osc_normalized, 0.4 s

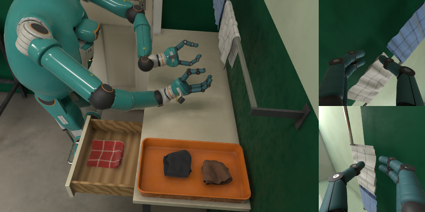R 666 -209 1068, 77 1 64, 64 2 -77, 32, tips 0 -25 145, 12 24 146, -12 24 146. L 635 -16 1045, 94 31 16, -32 58 75, 32, tips 0 25 146, 12 -24 146, -12 -24 147. Base. Camera 524 -1055 1760, -3 69 -72, 100 8 4

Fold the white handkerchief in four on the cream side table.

[0.023, 0.011, -0.001, 0.000, 0.000, 0.014, 0.49, 0.000, 0.000, 0.000, 0.000, 0.000, 0.000, 0.000, 0.000, 0.000, 0.083, 0.050, 0.086, 0.359, -0.196, 0.016, 0.50, 0.000, 0.000, 0.000, 0.000, 0.000, 0.000, 0.000, 0.000, 0.000, 0.000, 0.000, 0.000]
